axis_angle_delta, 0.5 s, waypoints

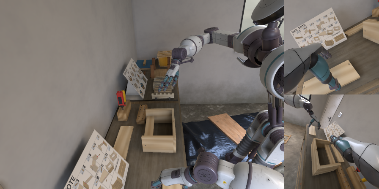R 511 -182 1099, 4 17 -99, 55 82 16, 35, tips 72 128 92, 38 177 120, 6 189 125. L 537 439 929, 6 -12 -99, -100 2 -6, 110, tips 22 9 153, 30 -119 157, 6 -125 154. Base. Camera 536 945 1704, 14 -86 -49, -99 -11 -9

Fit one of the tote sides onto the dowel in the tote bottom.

right position: 0.7 -9.4 1.1; rotation: -0.95 0.29 0.10 9.5; gripper: 3.5; thumb: 0.0 0.0 0.0; index: 0.0 0.0 0.0; middle: 0.1 0.0 0.1
left position: -0.6 5.6 -2.4; rotation: 0.88 0.46 0.12 7.7; gripper: 11.0; thumb: 0.0 0.0 0.0; index: 0.0 -0.6 -0.1; middle: 0.0 -0.1 0.0
base: 0.0 0.0 0.0
